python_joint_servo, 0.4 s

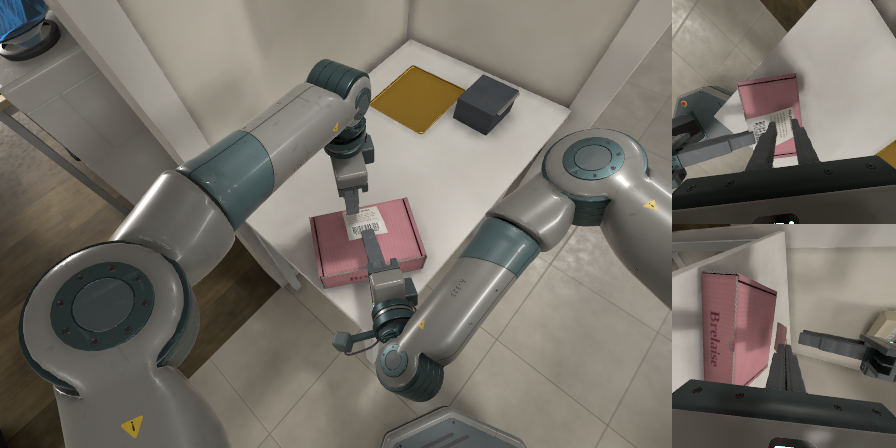R joints 85 5 -112 117 17 -116 32, 631 5 956, 92 -18 -34, 33 -6 94, 0. L joints 103 8 -109 68 -72 79 -45, 708 8 979, 0 0 -100, 98 -20 0, 28. Torso joints 692. Base. Camera 370 113 1539, 47 -9 -88, -37 -92 -10
right.servo_j([1.483, 0.092, -1.963, 2.050, 0.304, -2.020, 0.559])
right.gripper.move(0.000)
left.servo_j([1.796, 0.138, -1.901, 1.182, -1.249, 1.382, -0.792])
left.gripper.move(0.028)
torso.move(0.692)
base.move(0.000, 0.000, 0.000)

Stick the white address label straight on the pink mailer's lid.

right.servo_j([1.468, 0.094, -1.979, 2.038, 0.285, -2.010, 0.565])
